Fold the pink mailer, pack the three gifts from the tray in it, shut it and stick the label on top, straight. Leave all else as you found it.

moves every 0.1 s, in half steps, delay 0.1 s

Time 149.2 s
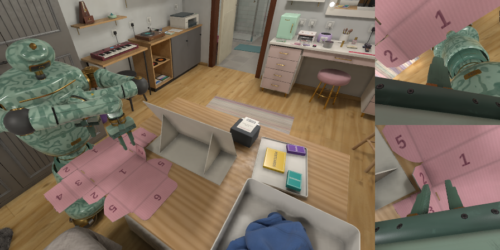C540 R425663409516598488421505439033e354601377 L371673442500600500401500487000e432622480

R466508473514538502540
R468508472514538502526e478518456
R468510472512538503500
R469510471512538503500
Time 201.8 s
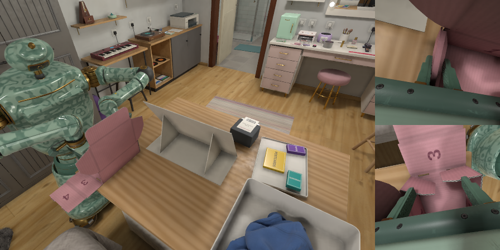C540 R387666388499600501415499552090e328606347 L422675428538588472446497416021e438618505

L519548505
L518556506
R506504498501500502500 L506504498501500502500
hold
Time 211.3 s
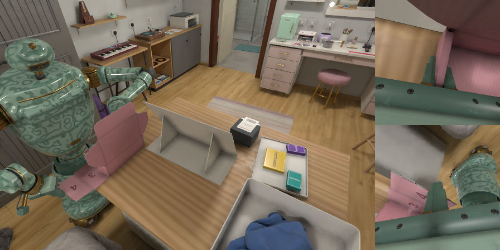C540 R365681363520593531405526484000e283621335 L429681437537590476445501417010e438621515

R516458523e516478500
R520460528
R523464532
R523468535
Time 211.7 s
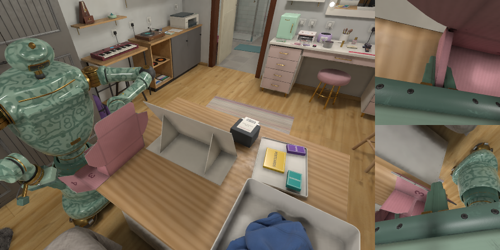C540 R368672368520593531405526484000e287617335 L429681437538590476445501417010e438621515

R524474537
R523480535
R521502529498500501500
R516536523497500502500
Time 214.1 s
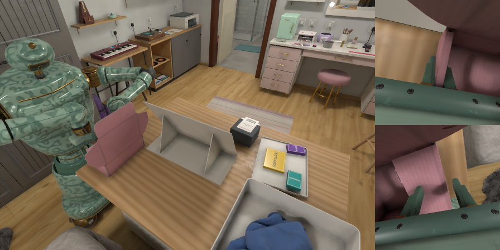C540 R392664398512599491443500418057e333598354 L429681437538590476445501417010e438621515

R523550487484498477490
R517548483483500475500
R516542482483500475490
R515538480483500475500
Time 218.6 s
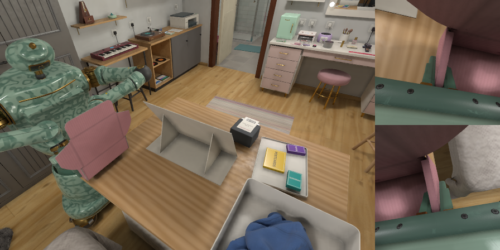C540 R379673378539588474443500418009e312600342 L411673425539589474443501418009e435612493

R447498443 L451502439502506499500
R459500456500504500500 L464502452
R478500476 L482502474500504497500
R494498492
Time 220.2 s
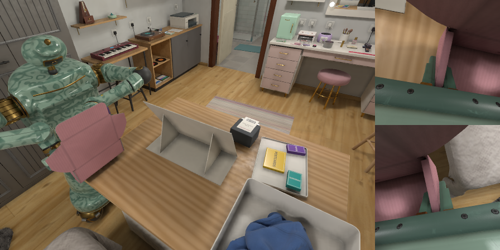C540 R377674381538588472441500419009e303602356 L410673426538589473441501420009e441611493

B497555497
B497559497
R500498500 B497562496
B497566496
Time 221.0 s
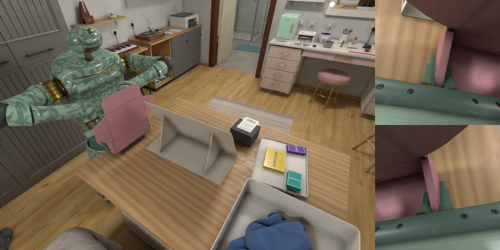C540 R404674423537588471439500421009e330602400 L438673467537589472439501421009e471611534

B497573496
B496573496
B496572497
B497570496
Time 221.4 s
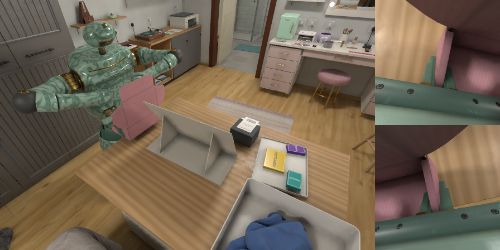C540 R420673447537588471438500421009e350601426 L454673491537588471438501422009e490612561

B497567495
R502502499 B497563495
R507502502 B497560497
B497557497
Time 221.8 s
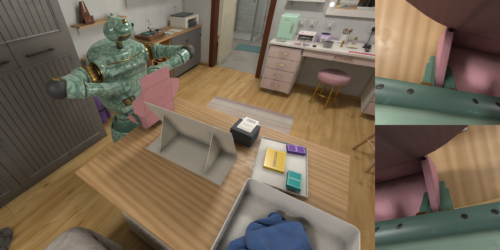C540 R433673466537588470437500422009e361601443 L468673510537588471437501422009e502612576

B497553497
B497547497
B498543497
B498537498
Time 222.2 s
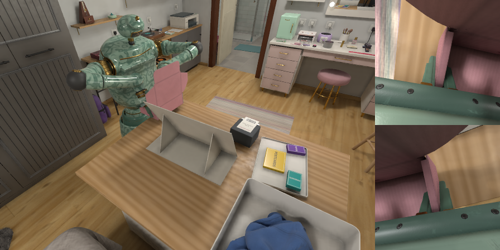C540 R446673486537588470437500423009e376601465 L482673529536588471436501423009e518612596

B498531498
B499525499
B499519499
B501514502
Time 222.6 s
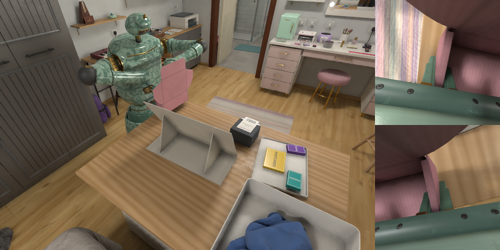C540 R452672495536588469436500423009e380602474 L488673539536588470436500424009e524612604

hold
hold
hold
hold
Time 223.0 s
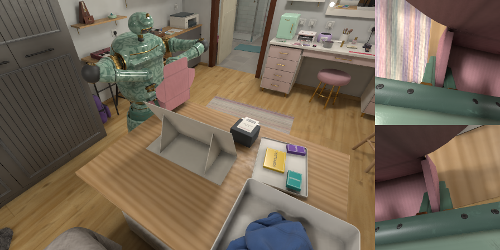C540 R455673497536588470436500423009e381602474 L490673541536588470436501423009e525613604

hold
L504504499500500500500
R503502500500500500500 B500502498
B502506494
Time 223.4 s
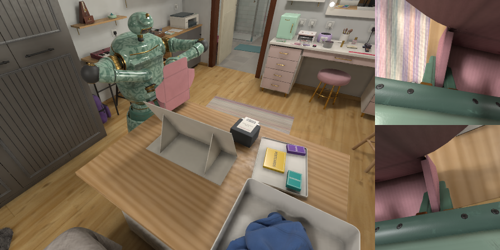C540 R455673497536588470436500423009e381602474 L490673540536588470436500423009e525613604

B504511489
R506502501 B506516485
B508521480
B510526475
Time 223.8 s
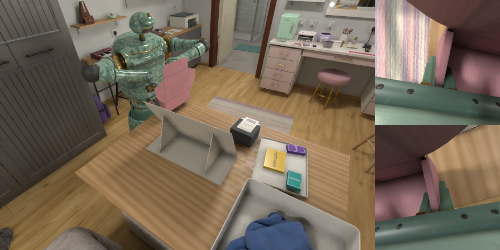C540 R455673498535588468433500425009e381603478 L492673540535588469433500425009e530613602

B512530469
B513534465
B515539460
B516543456
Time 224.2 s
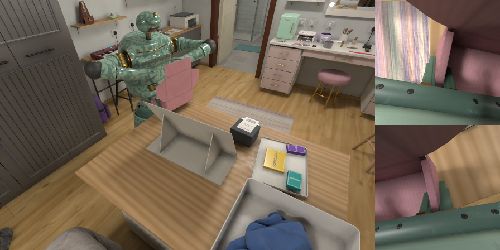C540 R457673499533588466428500431009e380603484 L497673538533588466428500431009e538613597

B518547452
B519550449
B521554446
B523557443
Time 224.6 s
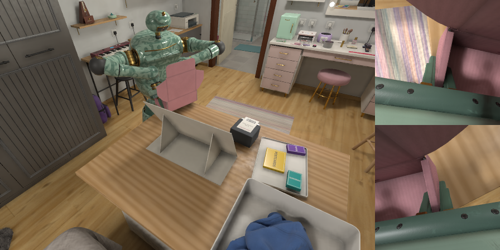C540 R460673502527588461418500443009e382603501 L505673534527588462418500443009e557613584

B525560440
B527563437
B528565435
B529566433
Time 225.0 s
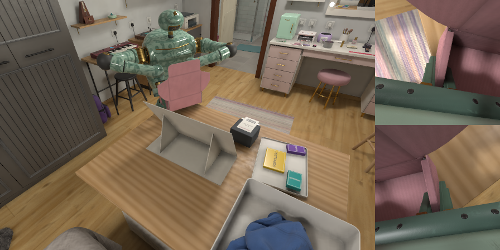C540 R464673504520588457409500458009e387603517 L515673528520588458409500458009e575613568

B529568432
B531570430
B531571429
B530571428
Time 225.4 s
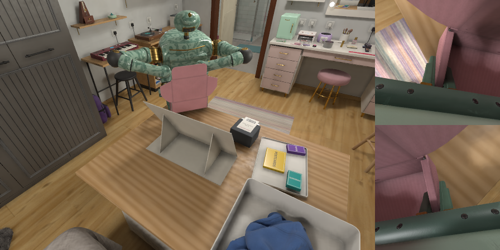C540 R469674503512589455403500474009e393603530 L523674518512589456403500474009e586612552

B530572428
B531572429
B531571429
B530569431
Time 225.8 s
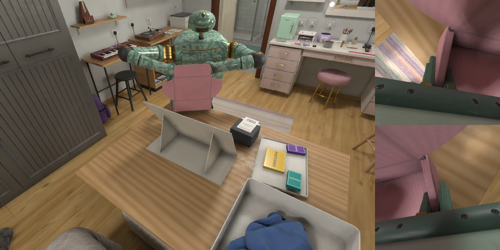C540 R475673506501588453400500498009e409603550 L531673508501589454400500498009e601611521

B530569431
B529567433
B528566434
B527564436
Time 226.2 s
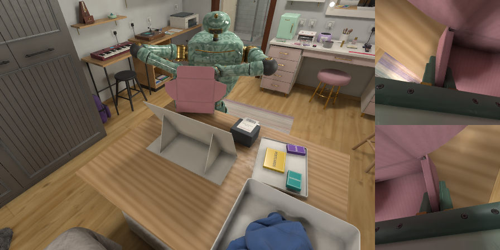C540 R480673505492588453402500517009e424603562 L535673496492588454402500518009e607611495

B526561439
B525559442
B523556445
B522553448
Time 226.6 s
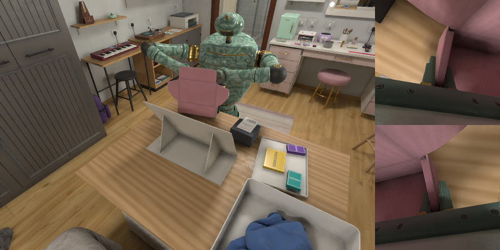C540 R484673504484588455405500533009e435603568 L537673487485588456405500533009e607611478

B520549451
B518545455
B516541459
B515537464
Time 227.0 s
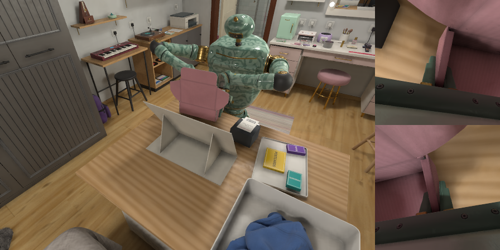C540 R487673503478588458411500546009e449603573 L537673477479588459411500546009e606611458

B513532468
B511528472
B509523477
B507519482
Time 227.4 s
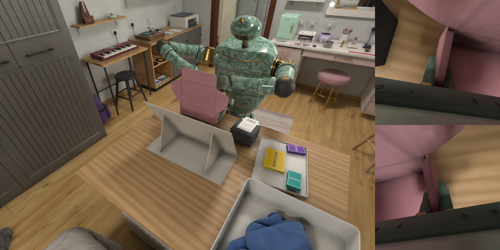C540 R489673501474588461416500555009e459603575 L536673471474588461416500555009e602611444

B505513487
B503509491
hold
hold
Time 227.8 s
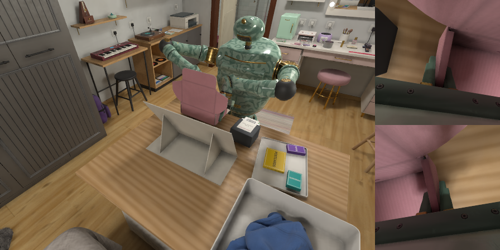C540 R490673501473588462418500558009e462603575 L536673469473588462418500558009e601611440

hold
hold
hold
R501524502503500498500 L501524502502500499500
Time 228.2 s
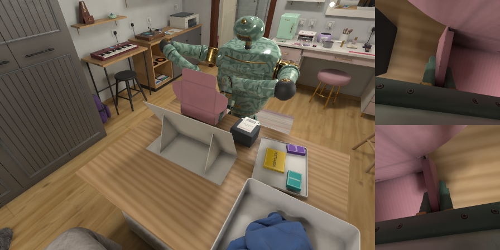C540 R490673501473588461418500558009e462603575 L536673469473588462418500558009e601611440

R501544502505500496500 L501542502502500496500
R500546500 L500542500
R500530500502500499500 L500528500
R502518503 L501518502
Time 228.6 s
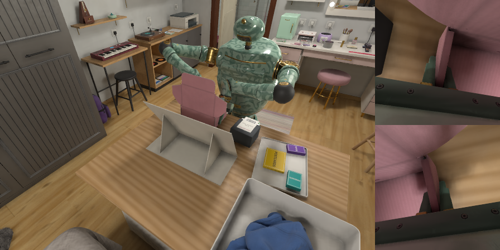C540 R490680501474589463418500558009e461606573 L536680469475590463418501558009e601616440

R502512503502500499506 L501512502
R501514502 L500510500
R500516500
hold
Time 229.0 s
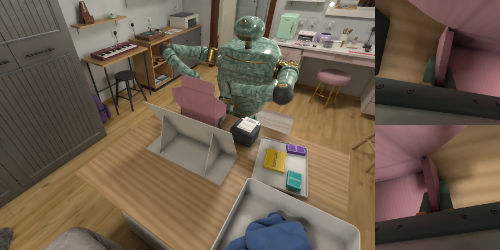C540 R490682501475590464418500558009e461607573 L536681469476590465418501558009e601617440

hold
R500514500
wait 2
L501496502496502501517
L504482505
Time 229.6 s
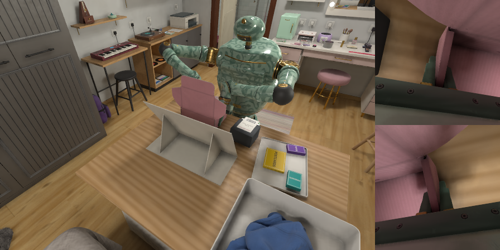C540 R490682501475590465418500558009e461607573 L536681469476590465418501558009e601617440

L508458514
L512436518498500501500
L516418520507500497500
L519412518517498492500e527436502
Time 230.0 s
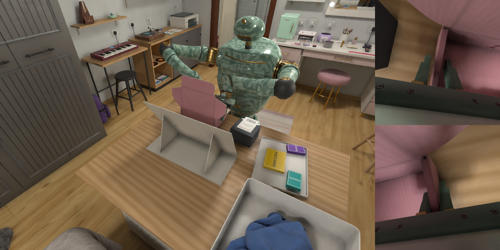C540 R490682501475590464418500558009e461607573 L539669473476591465419501558026e602607441

L537436501514498492500e544458491
L558466479
L580482462503502498500
L592480455505506496500
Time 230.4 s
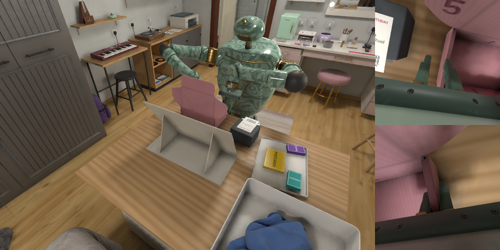C540 R490682501475590464418500558009e461607573 L550659470479593471419500558026e615601438

L597480451507510492500
L594484445507514489540
L591490438508514488540e630526493
L587494430510514490540e628538503
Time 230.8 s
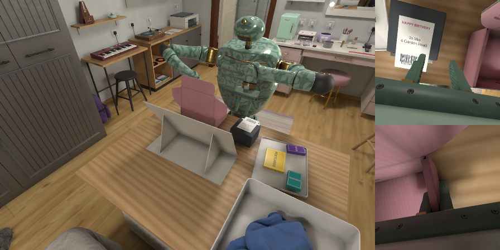C540 R490682501475590464418500557009e461607573 L570655459482596478424501565066e641604434

L582498424510514490540
L579498419508514488523
L577500418508514488500
L577500418508514488500
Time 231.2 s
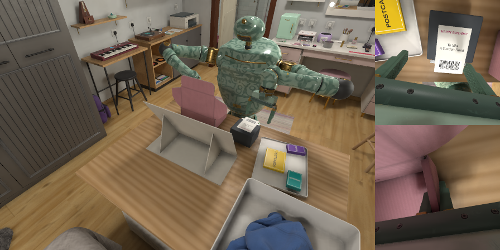C540 R490682501475590464418500557009e461607573 L586654443487598486432502573110e663611438

L577500418508514491500
L577500418508514491500
L577502418507516489500
L577502418508516488500
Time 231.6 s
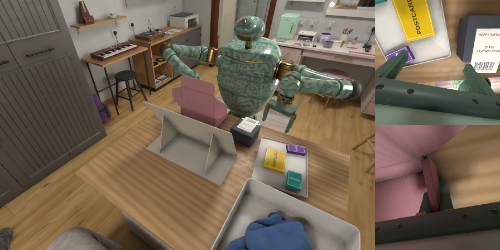C540 R490682501475590464418500557009e461607573 L602653426492599493440501580110e676615443

L580500421508514488500
L579500426507514489500
L569502439507512492500
L550504457503508495500
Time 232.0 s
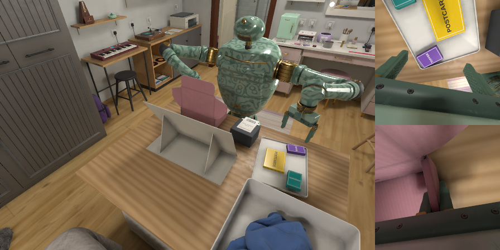C540 R490682501475590464418500557009e461607573 L618653411498600499449500586110e680616446

L528504478502504496500
hold
L502502499
hold
hold
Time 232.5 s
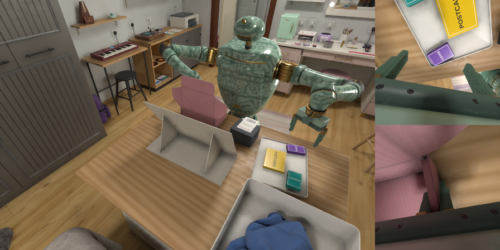C540 R490682501475590464418500557009e461607573 L622653409500600500451500587110e680617446

hold
L497504500
hold
hold
L500504500
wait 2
L483510495500486500496
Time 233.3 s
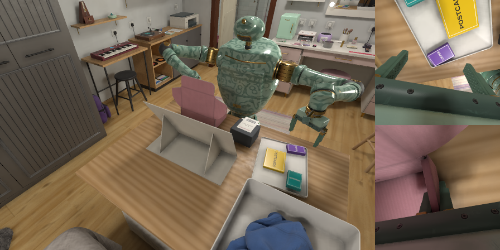C540 R490682501475590464418500557009e461607573 L621653408500600500451500587110e680617446

L464520490500472500500
L449528487500466500500
L445532485500466500500
L443534487500466500500
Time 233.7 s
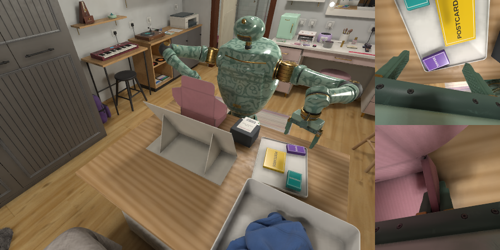C540 R490682501475590464418500557009e461607573 L614657406500600500435500576106e673617442

L440532486497466500500
L440532486497466500500
L443532487498468501500
L454526488500468500500
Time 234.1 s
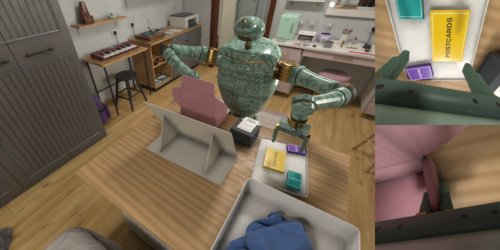C540 R490682501475590464418500557009e461607573 L603663404500600500420500560106e666617438

L467520491500468500500
L482510497498480501500
L494506499
hold
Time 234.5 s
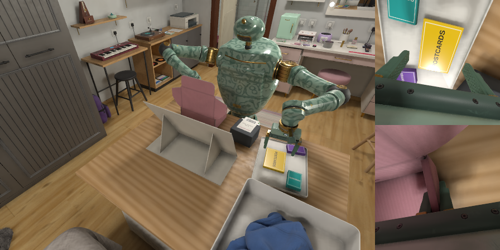C540 R490682501475590464418500557009e461607573 L596666402500600500410500543106e659618435

hold
L500524500
L500548500
L500566500
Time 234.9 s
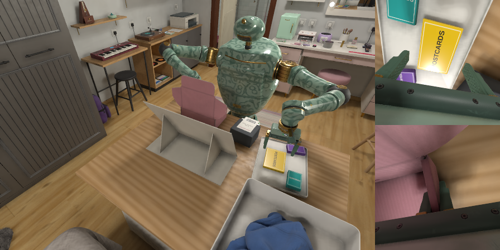C540 R490682501475590464418500557009e461607573 L595669402500600500410500543106e659620435

L500572500
L501558502500498500500
L500538500
L500520500
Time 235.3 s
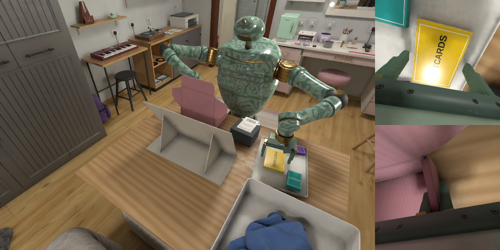C540 R490682501475590464418500557009e461607573 L596682402500600500409500542106e659625435

hold
L500504500500500500497
hold
hold
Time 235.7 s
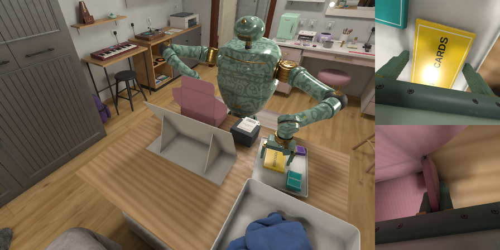C540 R490682501475590464418500557009e461607573 L595683402500600500409500542103e659625435

L500504500500500500497
hold
L500504500502500499497
hold
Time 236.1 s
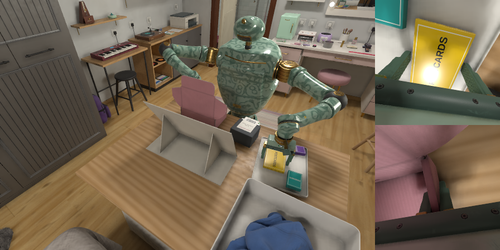C540 R490682501475590464418500557009e461607573 L595683402499600500409500542097e659625435

L500504500500500500497
hold
L500504500500500500497
hold
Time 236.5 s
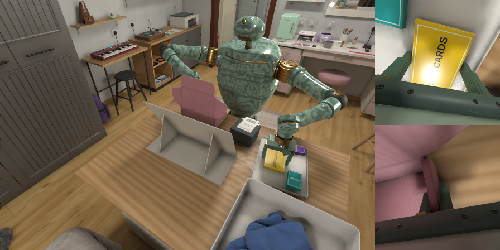C540 R490682501475590464418500557009e461607573 L595683402500600500409500542091e659625435

L500504500500500500497
hold
L500504500500500500497
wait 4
L500486500
L500468500500504500500
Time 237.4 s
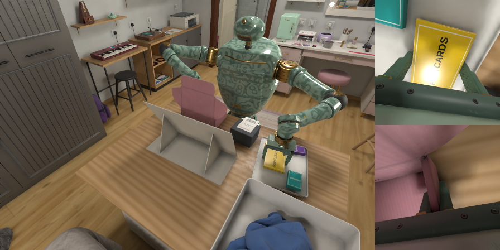C540 R490682501475590464418500557009e461607573 L595683402500600500409500542090e659625435

L496452501500516500500
L491442505500530500500
L488430507500538500500
L488424510500540500500
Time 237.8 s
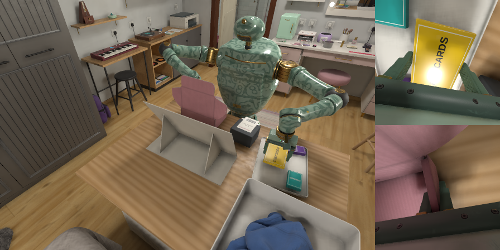C540 R490682501475590464418500557009e461607573 L595672403499600500416500555090e659620435

L482430525502540499500
L474444544502540499500
L468468562500538500500
L468490572500538500500
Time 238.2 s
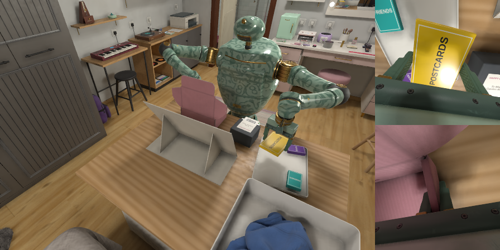C540 R490682501475590464418500557009e461607573 L590658410500600500436500576090e657615435

L467502577502538499500
L466502579502540499500
L464502580500540500500
L467504580501538502500
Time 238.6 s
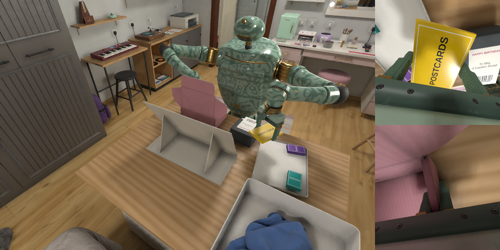C540 R490682501475590464418500557009e461607573 L583657426500600499460501592090e653615434

L467504580503538500500
L466502579502540499500
L466502579500540500500
L466502579501538502500
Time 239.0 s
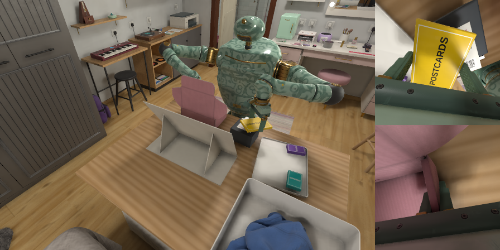C540 R490682501475590464418500557009e461607573 L576658442500600499487501599090e646614433

L464504577503538500500
L462504577502540499500
L453504573500540500500
L444502565501538502500
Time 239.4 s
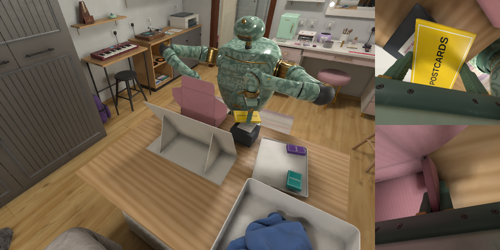C540 R490682501475590464418500557009e461607573 L569658459500600499516500599090e633613432

L435504557503538500500
L430504551500540500500
L429504546500540500500
L428502547501536502500
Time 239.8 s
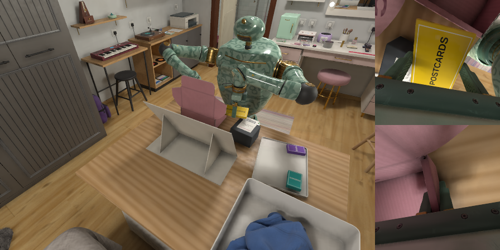C540 R490682501475590464418500557009e461607573 L555658470501600499543500590090e614614435

L428504547501526502500e420508528
L427504546500516503500e421508532
L427504543e425502537
L427506543e426500542
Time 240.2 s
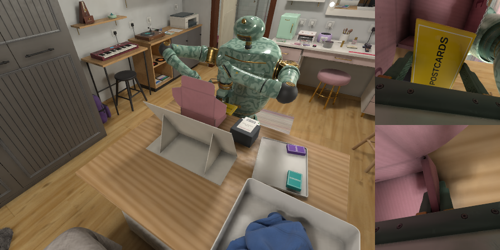C540 R490682501475590464418500557009e461607573 L542658479500600500557500582090e601615440

L427510543
L430520541
L448542528
L470568514
